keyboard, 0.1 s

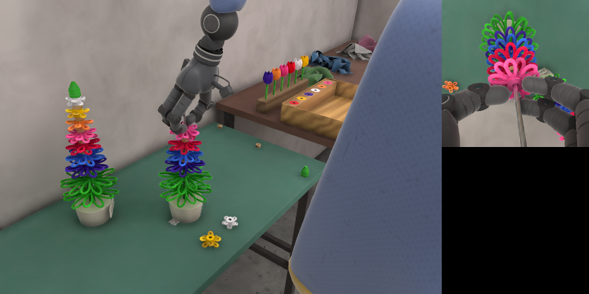R -81 412 833, -31 95 9, -58 -12 -80, 11, tips 0 -19 158, 15 17 160, -15 12 158. Camera 674, 1 49 87, 100 -3 0

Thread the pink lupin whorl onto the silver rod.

> f1 x11 index 0 -1 -1
